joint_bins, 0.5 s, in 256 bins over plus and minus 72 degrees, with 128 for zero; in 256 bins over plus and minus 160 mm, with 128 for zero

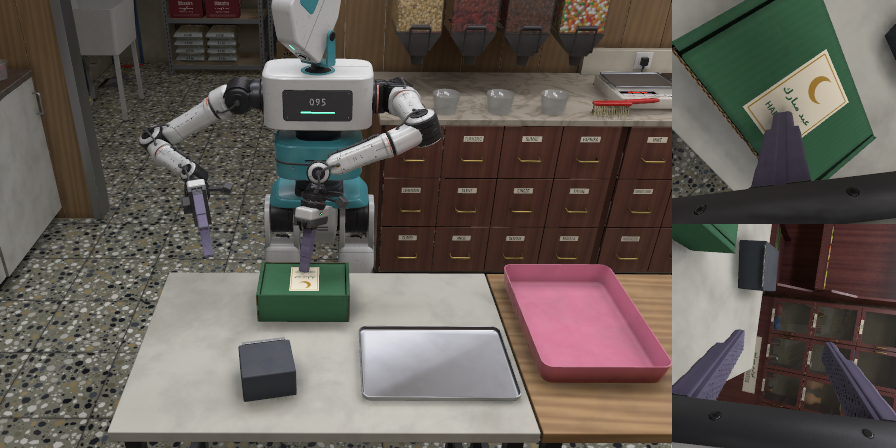R joints -5 62 -12 126 7 -27 146, 546 -279 204, 93 26 -25, 26 0 97, 90. L joints 95 11 -110 93 72 -60 -22, 513 -30 97, 35 -14 -93, 86 -34 38, 0. Torso joints 391. Base. Camera 1966 43 1072, -87 1 -50, 0 100 1

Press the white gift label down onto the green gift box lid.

128 128 128 128 128 128 128 180 136 135 134 134 137 121 122 80 128 128 128 128
